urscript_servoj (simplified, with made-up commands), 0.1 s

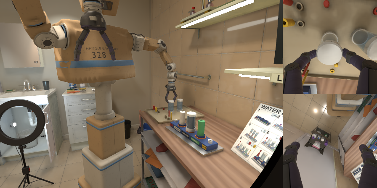R joints 134 28 -95 120 -83 41 93, 293 -186 1301, 0 0 -100, 0 100 0, 126, tips 0 -74 146, 0 74 147. L joints 70 100 -133 86 -27 7 -31, 66 649 916, 0 0 -100, 33 94 0, 48, tips 0 32 145, 0 -33 146. Torso joints 688. Base. Camera 815 -481 1286, -69 69 -22, 71 70 -2
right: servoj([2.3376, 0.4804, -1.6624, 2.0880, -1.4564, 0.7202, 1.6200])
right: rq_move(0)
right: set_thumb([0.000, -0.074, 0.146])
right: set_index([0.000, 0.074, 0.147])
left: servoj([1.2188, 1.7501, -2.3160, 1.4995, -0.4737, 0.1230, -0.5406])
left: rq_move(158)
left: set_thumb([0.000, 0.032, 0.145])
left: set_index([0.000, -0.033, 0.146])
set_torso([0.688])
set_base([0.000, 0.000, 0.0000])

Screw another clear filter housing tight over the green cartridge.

right: servoj([2.3390, 0.4809, -1.6612, 2.0865, -1.4588, 0.7222, 1.6177])
left: servoj([1.1286, 1.7974, -2.1703, 1.5455, -0.5317, 0.1161, -0.5564])
left: rq_move(188)
left: set_thumb([0.000, -0.002, 0.132])
left: set_index([0.000, 0.016, 0.123])
set_torso([0.687])
